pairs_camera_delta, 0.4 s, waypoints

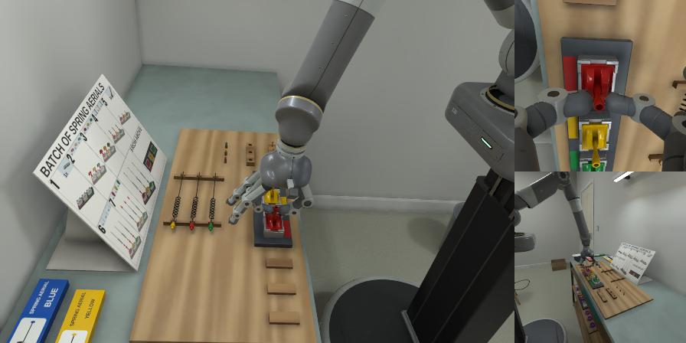R 40 96 921, -16 79 60, -99 -11 -12, 12, tips 0 -20 157, 30 95 176, 0 15 160, -30 102 174. Base. Camera 708, 8 -79 -60

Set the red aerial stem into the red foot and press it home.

position x=+2 y=-17 z=-13 rotation rx=-0.1 ry=+1.8 rz=-2.4 grip=+4 thumb thumb_x=+0 thumb_y=-1 thumb_z=+0 index index_x=+0 index_y=+22 index_z=-13 middle middle_x=+0 middle_y=+3 middle_z=+0 ring ring_x=+0 ring_y=+16 ring_z=-11 | base forward=+0 left=+0 turn_left=+0.0
